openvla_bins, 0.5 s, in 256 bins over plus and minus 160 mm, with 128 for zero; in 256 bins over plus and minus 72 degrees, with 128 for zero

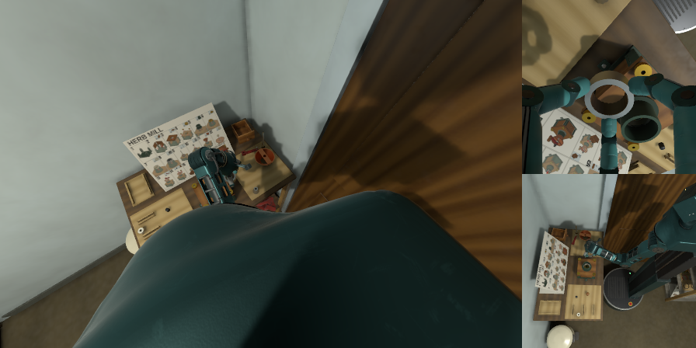R -138 11 773, -1 45 89, -66 67 -34, 46, tips 0 -31 151, 27 16 151, -28 16 151. Base. Camera 1662, 0 -45 -89

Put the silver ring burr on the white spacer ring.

71 145 110 128 117 105 55 128 128 128 128 128 128 128 128 128 128 128 128
